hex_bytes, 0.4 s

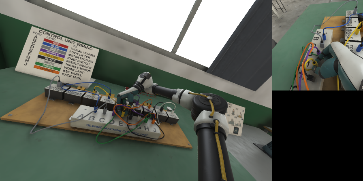R 35 286 343, 16 71 -68, -99 14 -9, 2, tips 15 35 124, 16 59 126, 6 45 64, -10 42 57, -22 41 52. Base. Head -52 10. Camera 372, 14 41 90, 94 -33 0

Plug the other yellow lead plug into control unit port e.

8178007E67F68007F4DD37F474B8297E28B882A8017F58598017EA8438017F2838800800800800800
